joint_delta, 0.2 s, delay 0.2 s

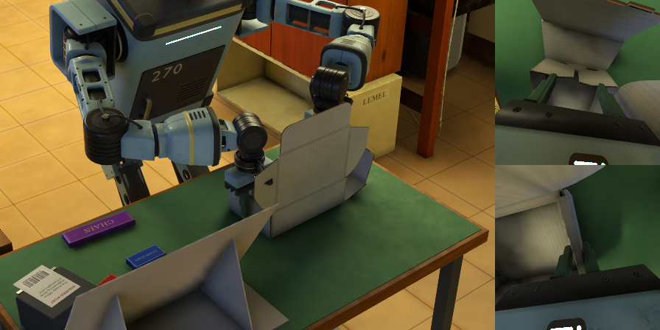R joints 105 27 -87 92 -101 87 -115, 523 -110 34, 0 2 -100, -1 -100 -2, 21. L joints 113 28 -90 92 -93 84 -28, 535 107 83, 1 -7 -100, 100 -3 1, 76. Torso joints 397. Base. Camera 1731 -1094 1145, -66 53 -54, 63 78 0

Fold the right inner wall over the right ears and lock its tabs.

R501501496496498507497487 L494500495500495495500501 B500500500
